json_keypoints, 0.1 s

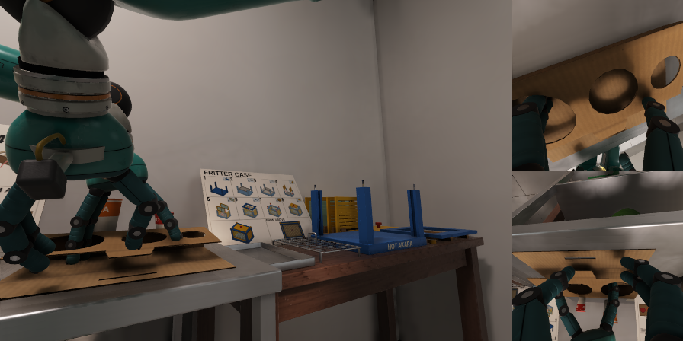R 375 263 49, 46 30 -84, -64 76 -8, 66, tips 0 -42 146, 12 41 147, -12 42 147. L 486 317 31, 9 -18 -98, 35 -92 20, 126, tips 0 75 146, 12 -73 147, -12 -75 146. Base. Head 15 -8. Camera 166 21 93, 96 25 14, 25 -97 0
{"right": {"points": [320.6, 227.4, 149.4, 403.0, 230.5, 52.2, 347.9, 296.4, 45.6], "thumb": [0.0, -42.1, 145.5], "index": [11.5, 40.8, 147.0], "middle": [-11.5, 41.6, 146.7]}, "left": {"points": [476.1, 338.6, 148.9, 511.9, 249.8, 46.2, 461.0, 383.5, 16.7], "thumb": [0.0, 74.6, 145.9], "index": [11.5, -72.5, 147.0], "middle": [-11.5, -74.6, 146.4]}, "base": [0.0, 0.0, 0.000], "head": [0.257, -0.137]}

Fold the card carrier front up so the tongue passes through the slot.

{"right": {"points": [322.1, 228.6, 148.1, 404.2, 231.6, 50.7, 349.3, 297.2, 44.2], "thumb": [0.0, -42.3, 145.5], "index": [11.5, 41.1, 147.0], "middle": [-11.5, 41.5, 146.5]}, "left": {"points": [475.3, 346.1, 133.4, 509.5, 256.2, 34.4, 463.1, 379.9, 0.1], "thumb": [0.0, 74.6, 144.9], "index": [11.5, -70.6, 147.9], "middle": [-11.5, -68.8, 148.4]}}
